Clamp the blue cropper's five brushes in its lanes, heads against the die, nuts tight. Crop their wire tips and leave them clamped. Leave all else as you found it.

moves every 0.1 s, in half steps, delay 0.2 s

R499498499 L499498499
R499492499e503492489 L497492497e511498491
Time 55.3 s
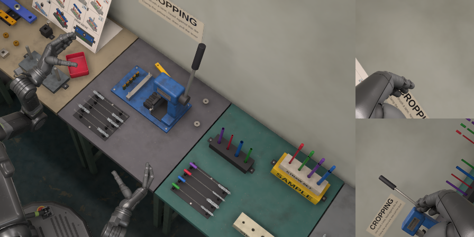C563 R477878394474487596597496525096t515488623i521606624m504606625r487607622l472604602e429949312 L421844494598483513516518403096t515512623i521394624m504394625r487393622l472396602e368935471

R497480497e508474472 L497480497e528490474
R497464497501500499500e510452459 L496464496501500499500e537476457
R497454497e510438456 L496452496e538462453
R497446497e511432463 L496444496e538450459
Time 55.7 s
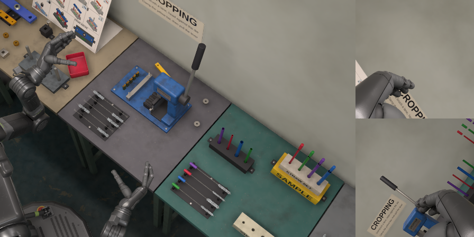C563 R477874394474487596597495525096t515488623i521606624m504606625r487607622l472604602e431944307 L421840493598482513516518403096t515512623i521394624m504394625r487393622l472396602e373932466

R499446499e511434472 L499446499e532446464
R499450499e506440477 L500452500e521452467
R500458500e500446480 L501460501e514458469
R500460500e500446480 L499460501e513458470
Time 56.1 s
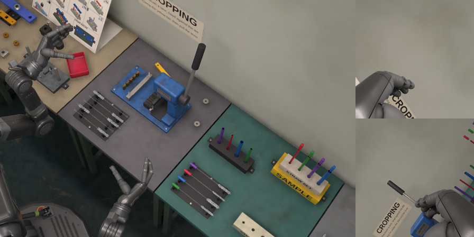C563 R476863393474487596597495525096t515488623i521606624m504606625r487607622l472604602e432930301 L420829493598482513516519403096t515512623i521394624m504394625r487393622l472396602e379921459

R500460500e500448483 L499460499e511458472
R499460499e501448484 L500458500e511456474
R500458500e501446484 L500458500e514454474
R500460500e503446483 L500460500e514454472
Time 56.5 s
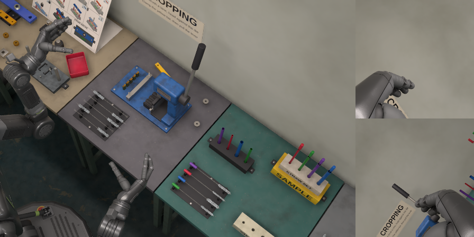C563 R476854393474487596597495525096t515488623i521606624m504606625r487607622l472604602e433919297 L421820493598482513516519403096t515512623i521394624m504394625r487393622l472396602e382912453

R500462500e501446482 L500462500e514456472
R500468500e500448480 L501468501e513460467
R500476500e496452479 L500476500e508468463
R500490500499500501500e497470483 L500490500499500501500e510480470
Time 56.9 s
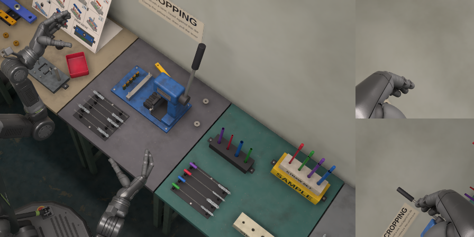C563 R477846393474487596597495525096t515488623i521606624m504606625r487607622l472604602e433908293 L421812493598482513516519403096t515512623i521394624m504394625r487393622l472396602e384903447

Re500490492 Le508494486
hold
hold
hold
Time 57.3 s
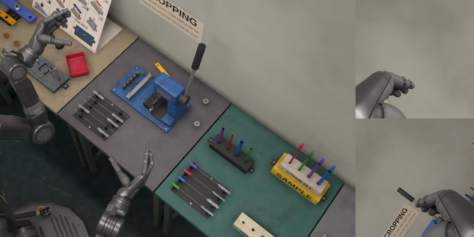C563 R477846393474487596597496526096t515488623i521606624m504606625r487607622l472604602e433904291 L421812493598483513516518403096t515512623i521394624m504394625r487393622l472396602e386901443

B500499501
B504495505
B510487511
B516477520
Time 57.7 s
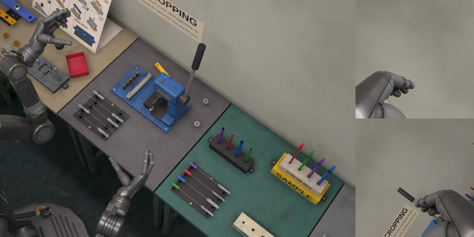C563 R477845394474488596596496526096t515488623i521606624m504606625r487607622l472604602e434904291 L421812493598483514517518403096t515512623i521394624m504394625r487393622l472396602e386901443

B522468527
B529461534
B533456539
B536451543
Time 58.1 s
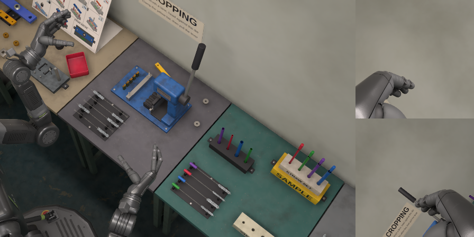C563 R488845395467487593594496533096t515488623i521606624m504606625r487607622l472604602e453904290 L424811490596483521524518405096t515512623i521394624m504394625r487393622l472396602e394901438

B539447547
B541445548
B541446548
B540447547
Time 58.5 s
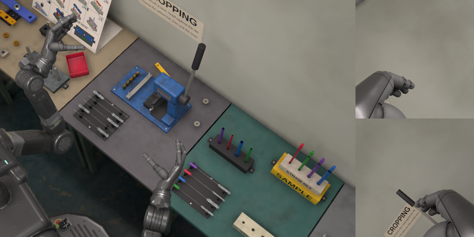C563 R508845401454487588589496546096t515488623i521606624m504606625r487607622l472604602e487904292 L432811487593483534537518409096t515512623i521394624m504394625r487393622l472396602e409901430

B538449546
B535454541
B530460535
B524467529
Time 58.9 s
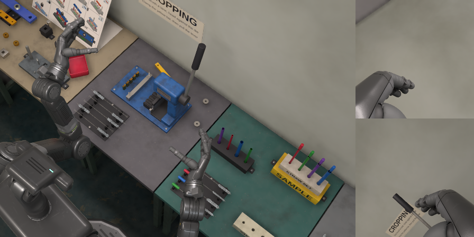C563 R527846410443487581582496557096t515488623i521606624m504606625r487607622l472604602e520904299 L441811485587483546548518414096t515512623i521394624m504394625r487393622l472396602e424901426

B518475523
B512483515
B505492507
hold
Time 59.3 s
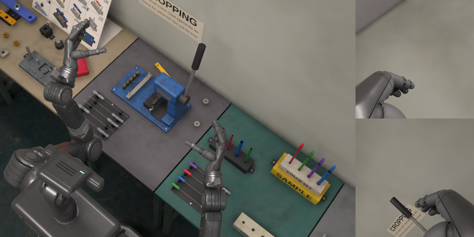C563 R536846416437487577578496563096t515488623i521606624m504606625r487607622l472604602e537904305 L445812484584483552554518418096t515512623i521394624m504394625r487393622l472396602e432901424

hold
hold
hold
hold
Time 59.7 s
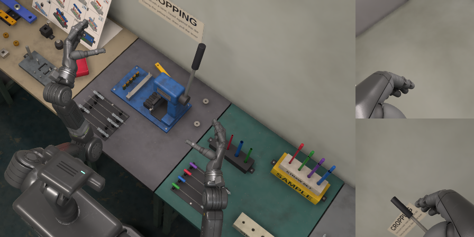C563 R535845416437487577578496563096t515488623i521606624m504606625r487607622l472604602e538904304 L443811484584483552555518418096t515512623i521394624m504394625r487393622l472396602e432901424

hold
hold
hold
hold
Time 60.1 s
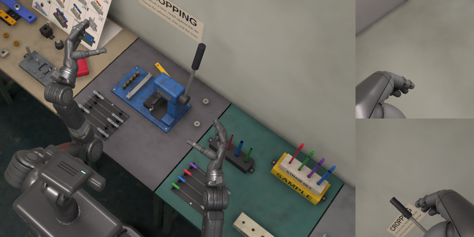C563 R536846416437487577578496563096t515488623i521606624m504606625r487607622l472604602e538904304 L444811484584483552555518418096t515512623i521394624m504394625r487393622l472396602e433901424

hold
Li501500500m501500500r500516501l500505502
Li502500500r500543492l502529507
Li502500500m502500500r502562465l506558491
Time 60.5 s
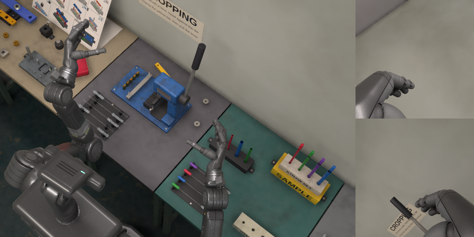C563 R536845416437487577578496563096t515488623i521606624m504606625r487607622l472604602e538904304 L444811484584483552555518418096t515512623i521394624m504394625r487397622l472397603e433901424

Lr503547448l507558463
Ll505532455
Ll501507468
Ll500500490
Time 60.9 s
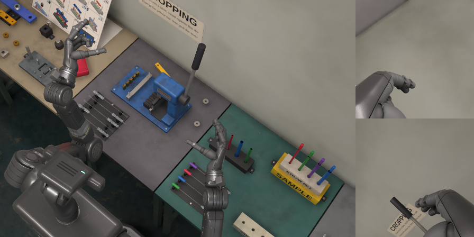C563 R536845416437487577578496563096t515488623i521606624m504606625r487607622l472604602e538904304 L444811484584483552555518418096t515512623i523394624m506394625r490460574l479462573e433901424

Lr500499496l500500495
L499496499r500500498l501500498
L501492496503500503500r500500498
L507486493507500504500r500500498l500499499e485500510
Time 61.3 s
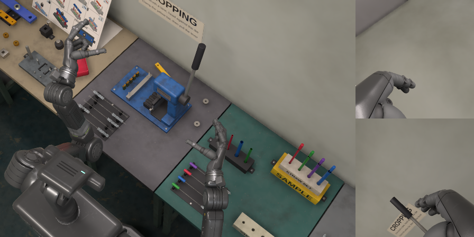C563 R536845416437487577578496563096t515488623i521606624m504606625r487607622l472604602e538904304 L444811484584483552555518418096t515512623i523394624m506394625r490460568l479462561e433901424

L513480487510498507500e475502517
L517476483513498510500e466500523
L524472476517498514500e459496530
L532470473518498518500e451494533
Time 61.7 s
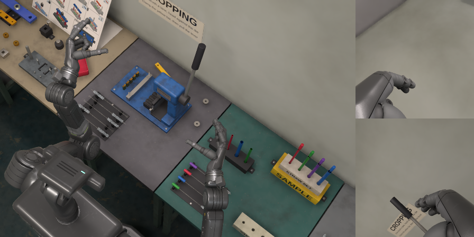C563 R536846416437487577578496563096t515488623i521606624m504606625r487607622l472604602e538904304 L447808482584484552554526420096t515512623i523394624m506394625r490460566l479461560e428901427

L539474469521498521500e442490536
L546480464524500524500e434488539
L555492459526502528500e424486540
L561504459526502531500e418480540
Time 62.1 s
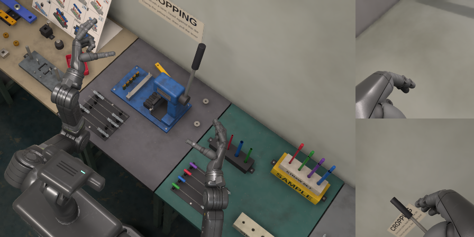C563 R536846416437487577578496563096t515488623i521606624m504606625r487607622l472604602e538904304 L455803475585489551550546427096t515512623i523394624m506394625r490460566l479461560e417899435

L563520459526502534500e410474537
L565540463526502537500e405470533
L563558464526504539500e400462530
L558580470520504542500e398458526
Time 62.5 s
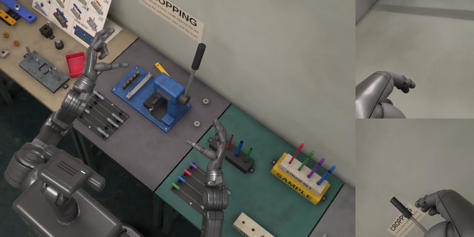C563 R536845416437487577578496563096t515488623i521606624m504606625r487607622l472604602e538904304 L469807467587500549535570437096t515512623i523394624m506394625r490460566l479461560e399894443

L547600479517504545500e395450518
L532616487514504545500e393444512
L516630493510504547500e395440506
L496638499507504547500e398436498
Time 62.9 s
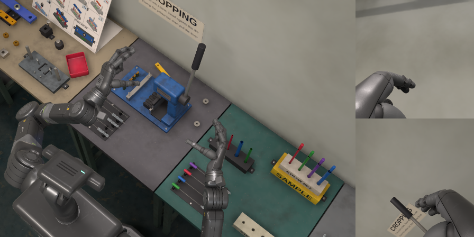C563 R536845416437487577578496563096t515488623i521606624m504606625r487607622l472604602e538904304 L479829462585521549509585448096t515512623i523394624m506394625r490460566l479461560e378884447

L476642504505502547500e402432491
L458644509500500545500e412430484
L441640509496498544500e419428479
L427632509493498541500e423430472
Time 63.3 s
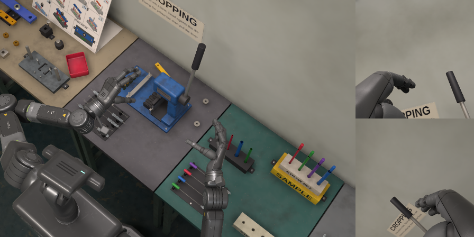C563 R536845416437487577578496563096t515488623i521606624m504606625r487607622l472604602e538904304 L475860463574546549480585451096t515512623i523394624m506394625r490460566l479461560e358870445

L417620508490496538500e433432471
L411608505490494535500e442438468
L408594502490492533500e450442468
L411580499489492528500
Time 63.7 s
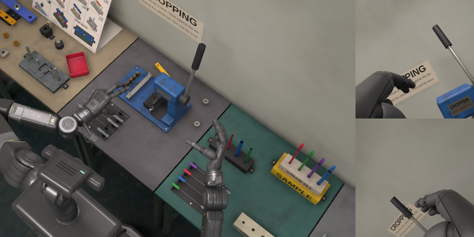C563 R536845416437487577578496563096t515488623i521606624m504606625r487607622l472604602e538904304 L457887465557567548459574446096t515512623i523394624m506394625r490460566l479461560e343856439

L418566498490492524500
L426554495492494520500
L439540493493494516500
L455528495493494513500
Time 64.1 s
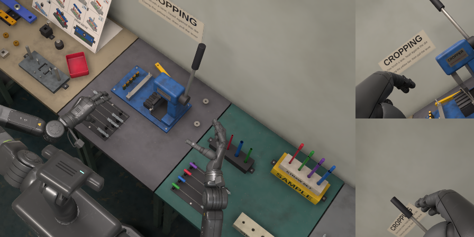C563 R535845416437487577578496563096t515488623i521606624m504606625r487607622l472604602e538904304 L438903464542578546450562439096t515512623i523394624m506394625r490460566l479461560e335846433

L470518496
L486508497
L497502500499500501500
hold
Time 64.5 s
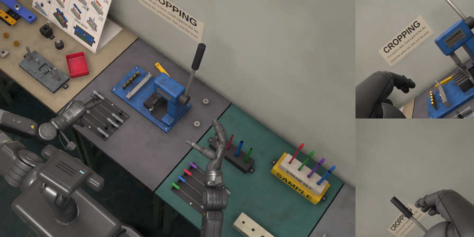C563 R535845416437487577578496563096t515488623i521606624m504606625r487607622l472604602e538904304 L431908463536582544449557436096t515512623i523394624m506394625r490460566l479461560e333842431

L503498500
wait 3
L503498500
L503496500
hold
L501498499
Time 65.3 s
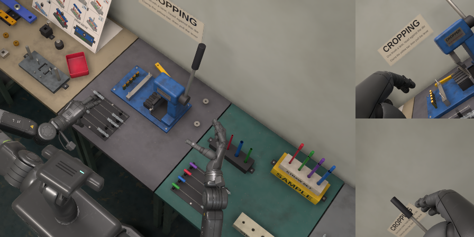C563 R535845416437487577578496563096t515488623i521606624m504606625r487607622l472604602e538904304 L431908463536582544448557436096t515512623i523394624m506394625r490460566l479461560e333842431

hold
Lt500498501i500505501m500502500
R499498499499500499500 L503502500t500493501i500511501m500508500
R494498500497498497500 L503508500t500489501i501514501m500512500
R493498501494498494500 L500518500t500487501i501512500m500512500
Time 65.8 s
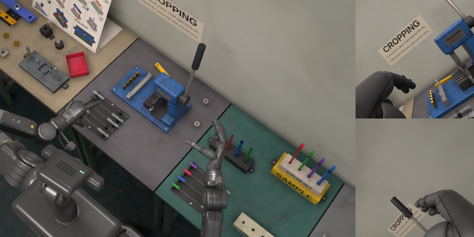C563 R535845416437488577578496563096t515488623i521606624m504606625r487607622l472604602e538904304 L431908463536582544448557436096t515509624i523401625m506397625r490460566l479461560e333842431

R493500501493498493500 L499528501t500488500i500511500m500512500
R492498500490498490500 L500540503t500488500i500511500m500512500
R490498499489496489500 L501550501499498501500t500488500i500512500m500512500
R490500499486496486500 L501556501t500488500i500512500m500512500
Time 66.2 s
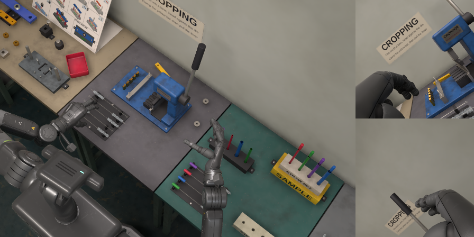C563 R533845416435495576576495564096t515488623i521606624m504606625r487607622l472604602e540901305 L431914464536582544448557436064t515494624i524416626m506413625r490460566l479461560e335846432

R491502497484496485500 L500558503t500489500i500512500m500512500
R491502494483498483500 L500552503t500491500i500513500m500512500
R491502492483498483500 L501546501t500491500i500506500m500512500
R494504492482498482500 L501534501t500490500i500506500m500505500
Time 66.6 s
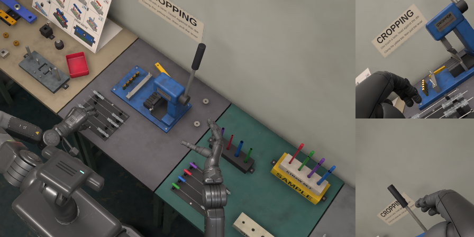C563 R531846416434511574574495567096t515488623i521606624m504606625r487607622l472604602e546896304 L431926464535583544449556435035t515480625i524432626m506428625r490460566l479461560e338854434

R496504490482500482500 L500524500t500491500m500505500
R499504487480500483500 L500516500500500503500t500496500m500503500
R500504486480502483500 L500512500t500498499i500503499m500502499
R503506486483502483500 L501510501t501490497i499505498m500506498r500500498l500500498
